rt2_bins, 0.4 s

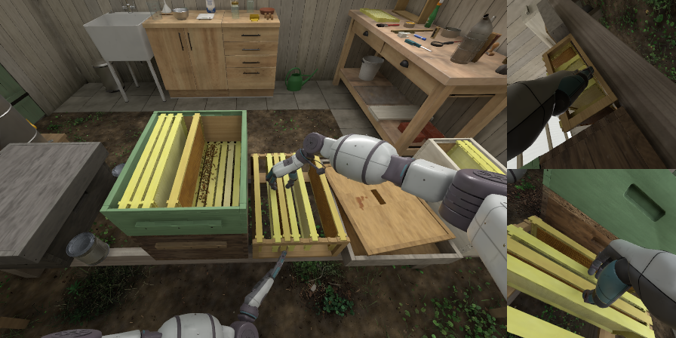R 742 -125 692, 0 0 -100, -2 100 0, 38, tips 22 29 153, 30 88 154, 6 88 154. L 466 1 552, 94 33 -3, -33 94 7, 35, tips 72 -128 92, 37 -177 120, 7 -190 126. Base. Head 0 49. Camera 202 0 1420, 66 0 -75, 0 -100 0

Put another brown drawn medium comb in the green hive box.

0 130 127 113 128 128 128 172 128 128 128 128 128 128 128 128 128 145 128 127 128 128 128 181 128 128 128 128 128 128 128 128 128 128 128 128 128 128
